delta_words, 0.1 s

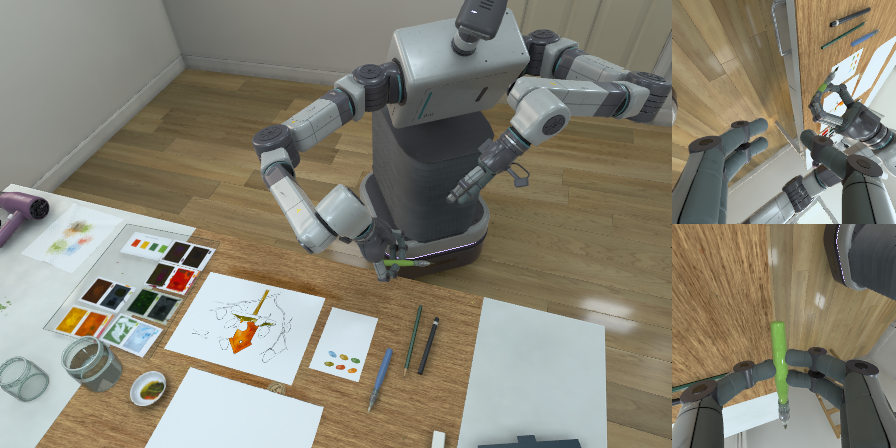R 71 818 622, 47 88 11, 29 -27 92, 7, tips 0 -15 131, 12 9 130, -12 9 130. L 207 722 726, -66 73 -16, -47 -57 -67, 35, tips 0 27 145, 12 -25 146, -12 -25 146. Camera 873, -6 74 67, 100 8 0

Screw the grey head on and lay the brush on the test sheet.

R left 30 down 4 near 35 tipaway 3 cw 10 tipleft 6 close 7t500515491i500489493m500489494 L right 6 up 9 away 7 tipaway 2 ccw 2 tipright 2 close 1t500501500i500500500m500499501
